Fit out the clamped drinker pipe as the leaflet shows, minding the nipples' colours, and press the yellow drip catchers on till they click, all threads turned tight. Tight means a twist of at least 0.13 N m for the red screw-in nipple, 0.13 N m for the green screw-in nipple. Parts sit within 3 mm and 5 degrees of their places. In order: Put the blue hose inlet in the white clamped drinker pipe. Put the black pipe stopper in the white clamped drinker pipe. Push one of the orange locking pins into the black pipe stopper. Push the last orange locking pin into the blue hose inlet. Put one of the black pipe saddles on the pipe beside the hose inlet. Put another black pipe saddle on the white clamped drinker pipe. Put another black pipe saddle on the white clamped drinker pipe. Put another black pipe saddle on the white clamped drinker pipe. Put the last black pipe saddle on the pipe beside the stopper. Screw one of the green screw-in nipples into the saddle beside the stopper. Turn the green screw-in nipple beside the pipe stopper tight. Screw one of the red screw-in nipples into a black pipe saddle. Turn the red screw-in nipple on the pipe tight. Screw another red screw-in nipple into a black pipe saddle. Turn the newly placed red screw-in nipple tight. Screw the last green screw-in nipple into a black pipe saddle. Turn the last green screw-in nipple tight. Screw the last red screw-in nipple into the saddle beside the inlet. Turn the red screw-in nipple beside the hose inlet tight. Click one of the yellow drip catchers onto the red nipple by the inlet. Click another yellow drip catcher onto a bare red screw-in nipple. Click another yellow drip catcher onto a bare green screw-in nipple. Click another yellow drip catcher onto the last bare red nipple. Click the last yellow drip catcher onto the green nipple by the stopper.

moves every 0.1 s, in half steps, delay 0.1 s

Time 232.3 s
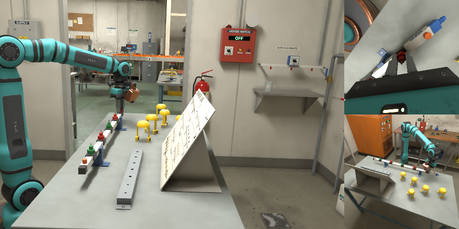C514 R436597629500600500572500569022

R497494500500646500500
R497494501500646500500
R497494501500638500500
R496494499500622500500
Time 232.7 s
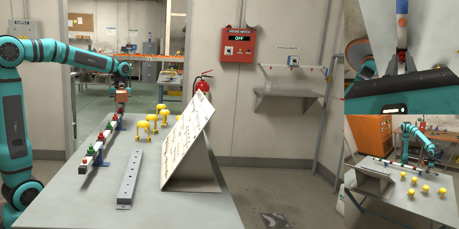C514 R436597629500600500600500496022

R496494500500594500500
R496494501500558500500
hold
hold
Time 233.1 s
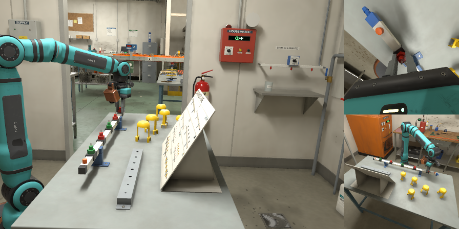C514 R436597629500600500590500456022

hold
hold
R498494501500498500510
hold
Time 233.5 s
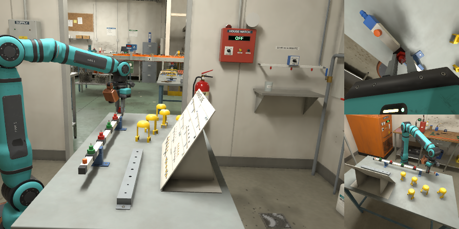C514 R436597629500600500589500454022

hold
hold
R498498496500496500500
R496498497500474500500
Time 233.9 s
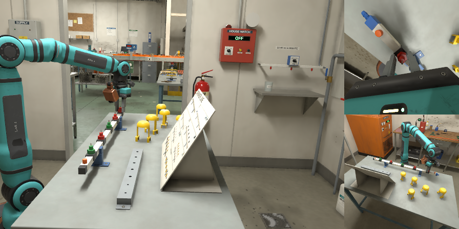C514 R436597630500600500590500456032

R496498497500444500500
R497498499500406500500
R497498499500378500500
R498498498500362500500
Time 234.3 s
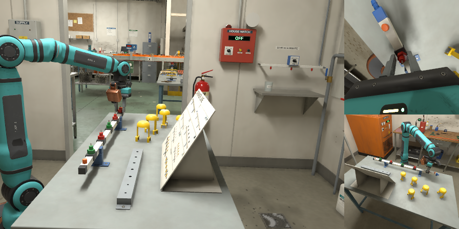C514 R436597630500600500600500496032

R498498498500356500500
R498498498500352500500
R498498499500352500500
R498496499500352500500
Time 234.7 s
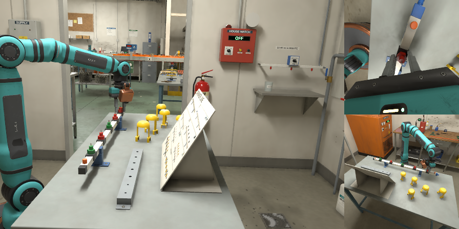C514 R436597630499600500571501570032

R499496499501352499500
R499496498502352499500
R497498497502352499500
R498498498500352500500
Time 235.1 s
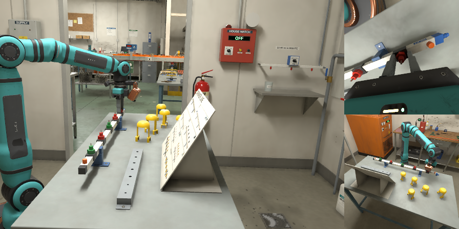C514 R436597630500600500497500600032

R498498498500352500500
R498498500500358500500
R498498499500374500500
R497498498500400500500
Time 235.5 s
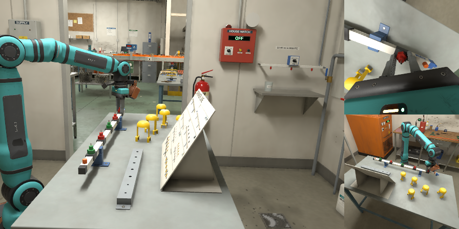C514 R436597630500600499426500567032

R497496497500438500500
R498496497500470500468
hold
R497498499
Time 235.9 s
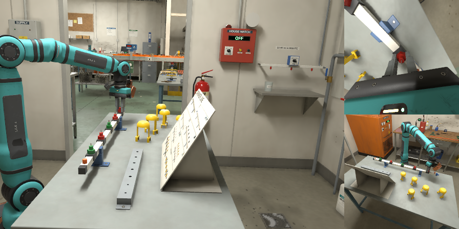C514 R436597629500600499411501545022

hold
R497498499500510500500
R497498499500534500500
R497498499502564499500
R497498499502596499500
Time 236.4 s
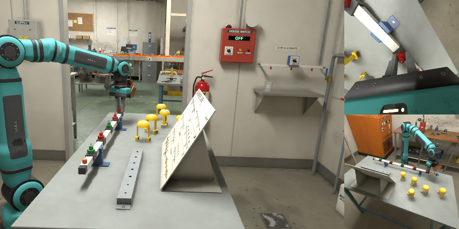C514 R436597629500600499415500553022

R497498500502620499500
R497498500501632499500
R497498500501636498500
R497498501501638498500
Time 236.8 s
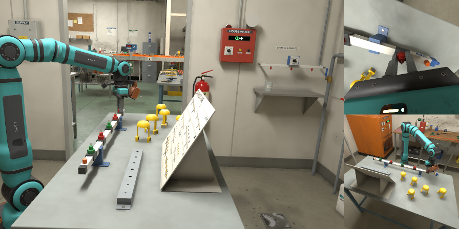C514 R436597629500600499465501594022

R498498499500638500500
R498498500500638500500
R498498500500638498500
R497496499499638498500
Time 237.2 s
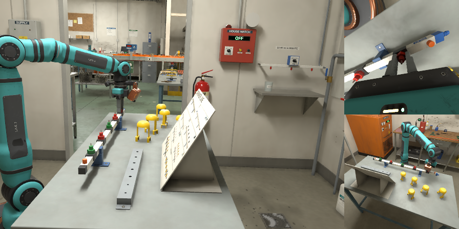C514 R436597629499600500540501592022

R497496499500638500500
R497496500500638500500
R497496500500632500500
R498496499500616500500
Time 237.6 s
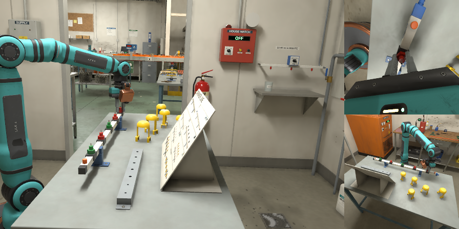C514 R436597630499600500593501538022

R496496499500590500500
R496496499500556500500
hold
hold
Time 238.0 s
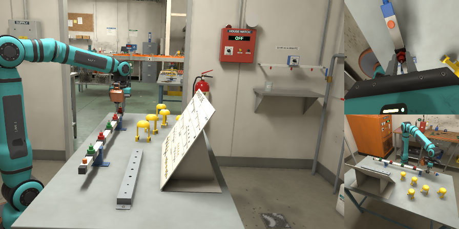C514 R436597630500600500600500492022

R496496500500506500500
hold
hold
R498496498500504500514
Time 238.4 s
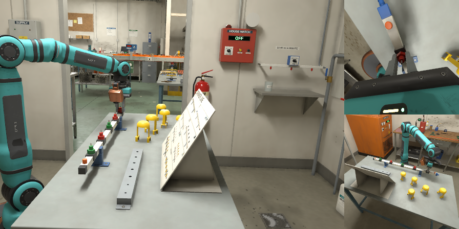C514 R436597630500600500600500490022

hold
hold
R498498498
hold
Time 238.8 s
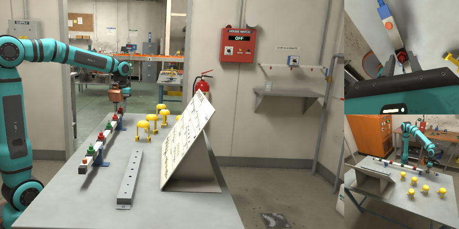C514 R436597630500600500599500489036

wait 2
R498486498
R498474498
R498456500
R500444500500498500540
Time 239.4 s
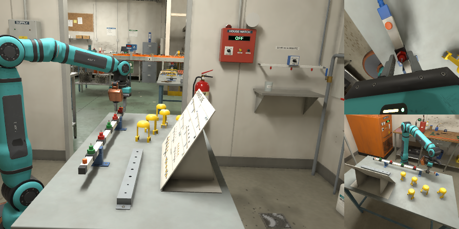C514 R436595630500600500599500488036

R516432512500494500540
R535428524500490500540
R565426547500480500523
R592430566500472500500
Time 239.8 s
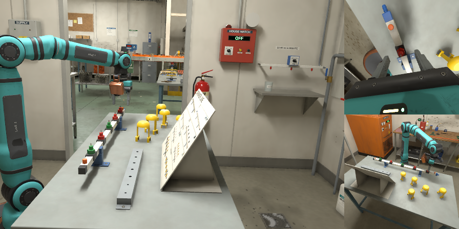C514 R439584632500600500600501492080

R612442581500464500500
R624458591500458498500
R628480595500454498500
R630498595500452498500
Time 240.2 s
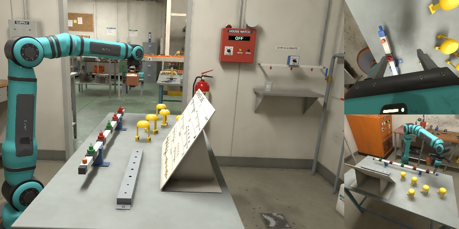C514 R457576645499600500599501512080

R629518595500454500500
R627536592502456500500
R615552584502462499500
R598562571503470499500
